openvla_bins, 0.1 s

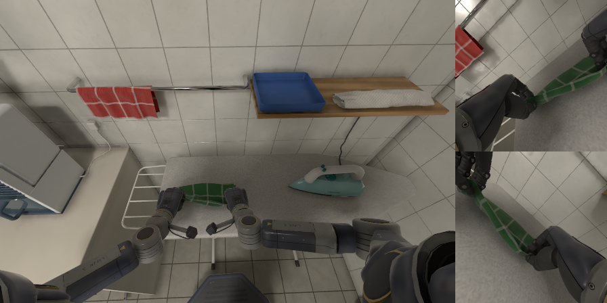R 10 201 722, -6 40 91, -20 -90 39, 0, tips 14 42 123, 23 51 126, 3 49 125, -12 52 120, -27 48 109. L -175 185 692, 2 28 96, -7 96 -28, 0, tips 18 -44 123, 19 -56 126, 5 -49 124, -12 -44 120, -27 -53 109. Base. Camera 1584, 0 -64 -77

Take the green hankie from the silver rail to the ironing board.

128 129 127 124 129 127 1 128 126 130 128 130 129 128 129 128 128 129 129 128 129 128 128 128 128 128 128 128 0 128 128 128 128 128 128 128 128 128 128 128 128 128 128 128 128 128 128
